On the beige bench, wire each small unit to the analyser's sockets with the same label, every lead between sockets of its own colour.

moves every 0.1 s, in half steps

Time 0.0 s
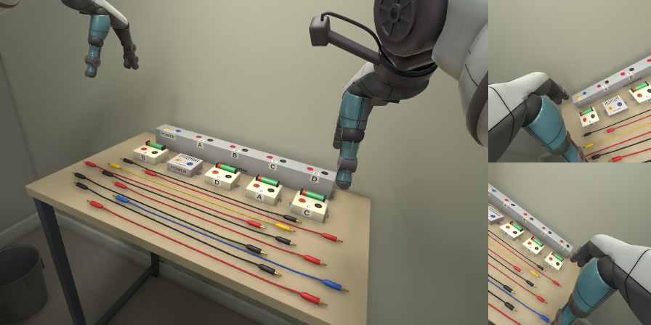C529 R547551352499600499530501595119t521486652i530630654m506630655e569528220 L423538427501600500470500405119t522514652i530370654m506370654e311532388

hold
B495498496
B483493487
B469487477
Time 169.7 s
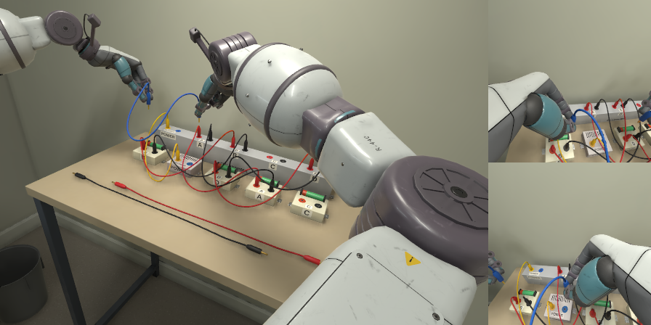C529 R476566438445580525547506588000t518546653i524570655m509556579e549544302 L430564460557579477469495405000t520449653i524425655m509444579e309549371

Rt504508498i502491497
Ri501491497 Li501510497
hold
hold
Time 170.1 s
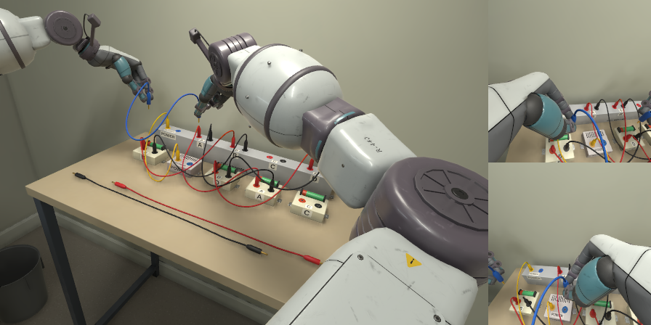C529 R476566438445579525547505588000t519545653i524570655m509556579e549544301 L430564460557579477469495405000t520450653i524425655m509444579e308549371

hold
R500500500
hold
R496498502 L505500507500498500500
R493498505500504500500 L515500520500496500500
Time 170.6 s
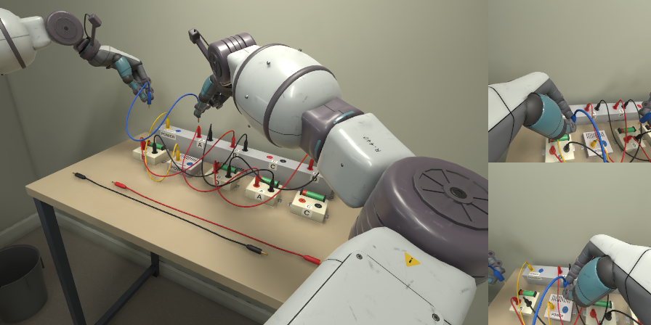C529 R476565439445580525548505588000t519545653i524570655m509556579e549544302 L431564460558579478470495405000t520450653i524425655m509444579e309548371

R489500509498508501500 L528500538502488499500
R482506514498516501500 L540504557502476499500e545484518
R479516518498522501500 L545510563501468497500i501510497e549476518
R480528520498524501500t502510497i502490497 L543518560503462497500t503487496i502512496
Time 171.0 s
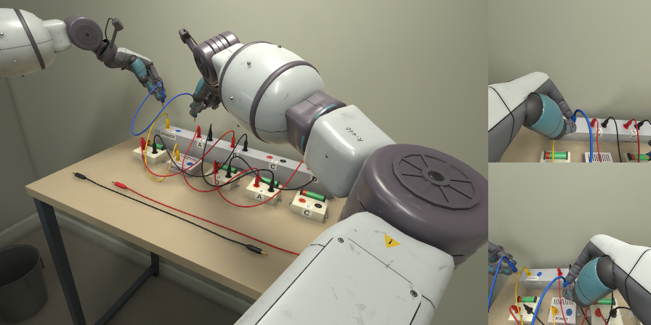C529 R473568442448579531558507581000t519545653i524570655m509556579e546542305 L439565472562578488487495401000t520450653i524425655m509444579e318546375

R482542523498524501500t502509497i502491497 L537526549504460498500t503485495i502514496
R482556530498526501500e468504531 L533538540504460498500t503483494i502516495
R485572531498526501500i501491497e467510534 L526550535503460497500t504481493i503517494
R489586529497524499500t502511497i501489497e469522533 L523560527503462497500t504480492i503519493
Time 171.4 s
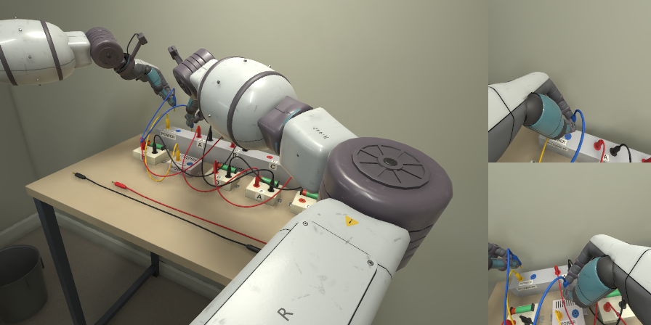C529 R469581448453580538572509569000t519545653i525570655m509556579e540543311 L445574481564577507515496401000t520449653i524425655m509444579e325544377

R493594509496520500500t502513496i501488496e484538522 L515568520504468498500
R496578482498514501500t503515496i502485495e506528499 L513556514504478498500
R500568465500508500500t503513496i502487495 L507550506502486499500t504483494i503516495
R501550471t503511497i502490496 L504536500t504485495i503514495
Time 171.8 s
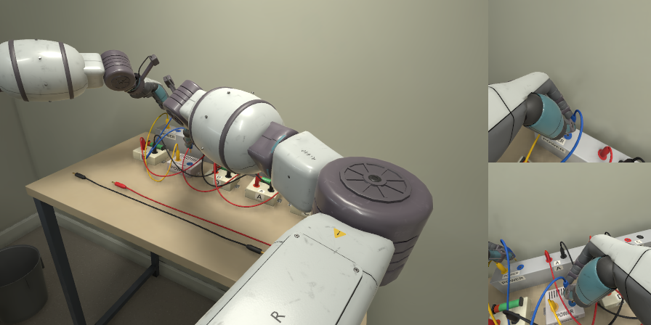C529 R469596445457580542578509562000t518545653i524570655m509556579e540550312 L448585485563576517529498404000t520449653i524425655m509444579e329547379

R499544483t503509498i501492497 L501534497t503491497i501509497
R498532496 L499528503
R498520501 L499518503t502491497
Rt504508498i502490497 Lt502489497i502511497
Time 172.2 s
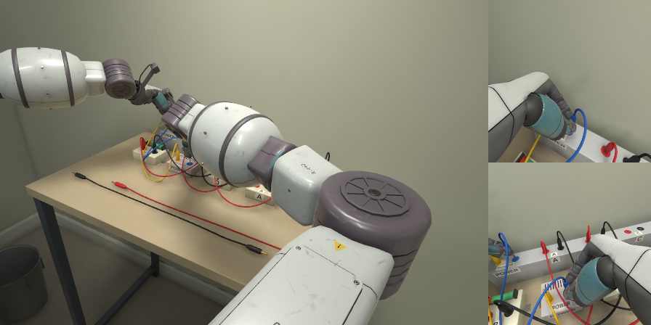C529 R469603444457580542578509562000t518545653i524571655m509556579e541554312 L447590485563576517529498404000t521450653i524425655m509445578e329550379

Lt502487496i502512496
Lt502485495i502514496
Lt503484494i503516495
R501504502 L499506503498500501500t503481493i503519494
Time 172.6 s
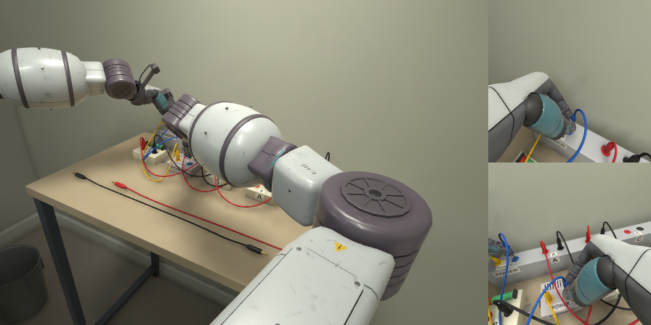C529 R469602443457580541578509562000t519545653i525570655m509556579e541554312 L447590484563576518529498404000t520449653i524425655m509445578e329550379

R501506502 L499508503t503481493i503520493
R501510502 L499512503
R500512500e500500500 L499516503
R500514500e500500500 L499518503t504481493
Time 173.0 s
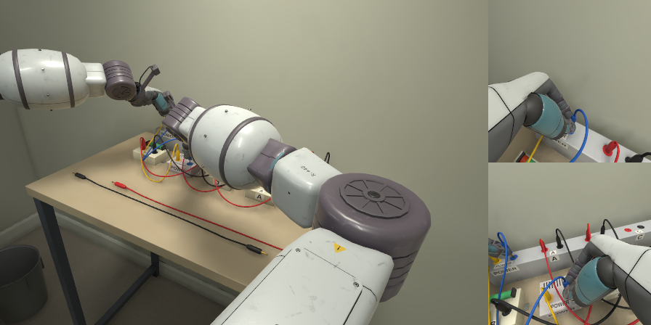C529 R469604443457580541578509562000t519545653i525570655m509556579e541555312 L447591485562576518529498404000t520449653i524425655m509445578e329550379

R499514503e500504500 L501520502
R499514503 L501520502
hold
Rt503510497i501489497 L503512503
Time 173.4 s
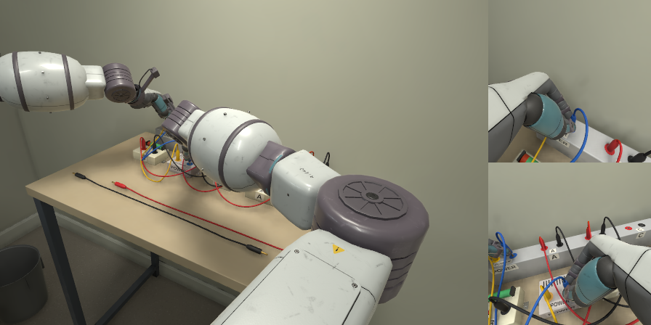C529 R469606443457580542578509562000t519545653i525570655m509556579e541556312 L447592484562576518530498405000t520449653i524425655m509445578e329551379

Rt503512496i501488496
Rt503514496i502486495
Rt504516495i503484494
R501508502t504519494i503481493 L505512502497492499500
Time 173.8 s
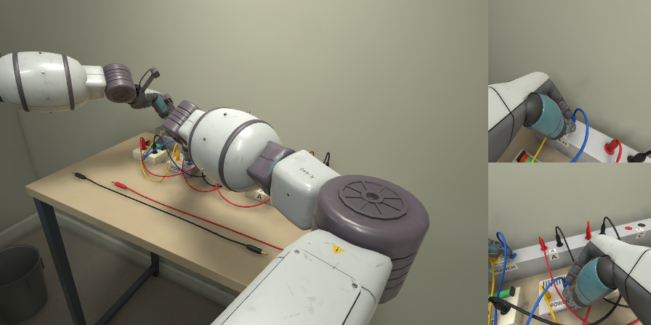C529 R469606443457580542578509562000t519545653i525569655m509556579e541556312 L447593484562576518530498405000t520449653i524425655m509445578e329551379

R501514502t504520494i503481493 L508512499497476499500e519492505
R502520504 L511512495498462501500e531488506
R502526504 L513512494500456500500e541490508
R500526504t504520493i503480492 L512514497500454500500e550494511
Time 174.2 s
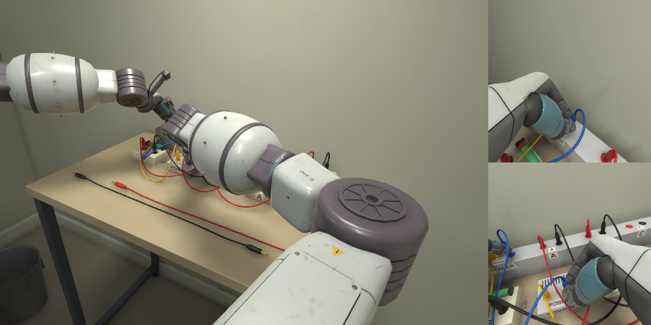C529 R469608443457580542577509563000t520545653i525569655m509556579e541556312 L448593484555576535555498416000t520449653i524425655m509445578e335549381

R499532503 L509514496498456501500e558494512
R502538504 L508516499498464501500e547496508
R500538504 L505518502
R498540505 L503526503
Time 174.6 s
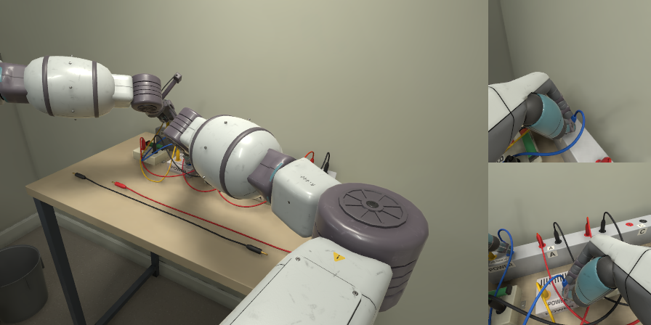C529 R469609443456579543577509563000t521545653i525569655m509556579e541558312 L449595483548575545570498429000t520449653i524425655m509445578e343548382

L501534506
R498530505 L504540509496500502500
R497512503 L504546509
R495506504 L503544507
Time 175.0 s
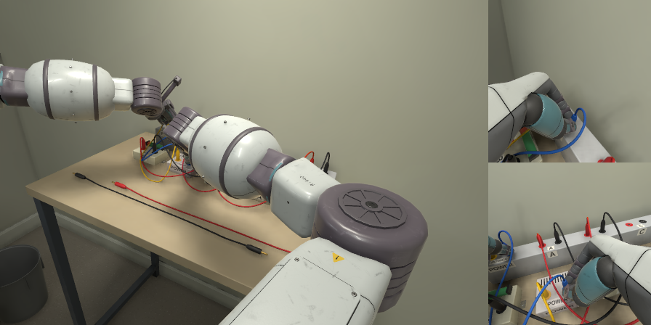C529 R469609443457580542578509563000t520546653i525570655m509556579e541558312 L448596483548575545570498429000t522449653i524426655m509445578e343550383

R496506506
Re498490501 L503532507
L505516507
L505508507e506490499
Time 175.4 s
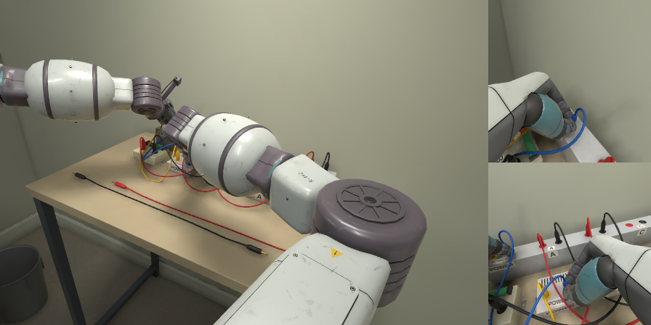C529 R469609443457580542578509562000t519546653i525570655m509556579e541557312 L448596483548576545570498429000t521449653i524426655m509445578e343550383

R499508503
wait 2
Rt504519494 Li503519494
Rt504512496i502487495m500499503 Lt502489496i502513496m500500502
Rt503500499i500499498m500500507 Lt502503499i501503499m500501509
